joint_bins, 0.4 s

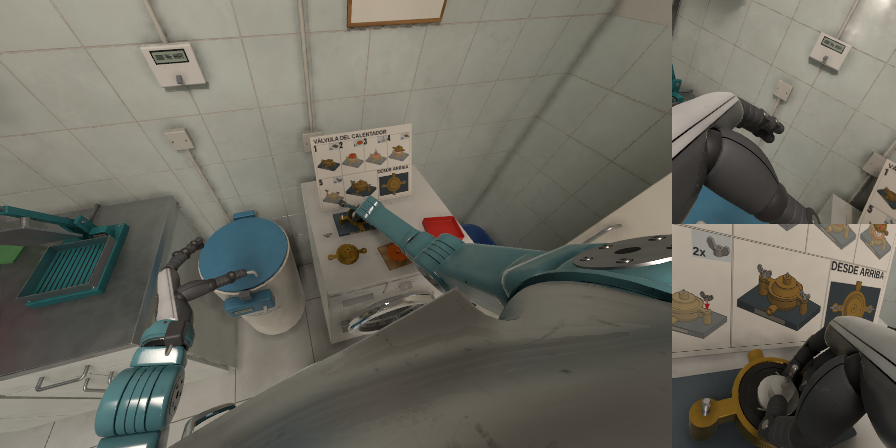R joints 28 17 -18 50 -10 -42 84, 571 -366 48, 29 18 -94, 57 -82 2, 8, tips 18 30 106, 18 62 108, 7 44 68. L joints -17 14 -23 136 -13 -36 90, 388 79 334, 54 -77 -33, -84 -54 -12, 96, tips 15 12 123, 21 -106 124, 4 -106 125. Torso joints 524. Base. Camera 86 -33 725, 56 -27 -78, -44 -90 0

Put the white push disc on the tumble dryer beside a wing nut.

121 135 131 160 138 106 119 0 128 128 128 128 128 128 128 128 126 128 128 128 128 128 128 128 255 128 128 128 128 128 128 128 128 128 128 128 128 128
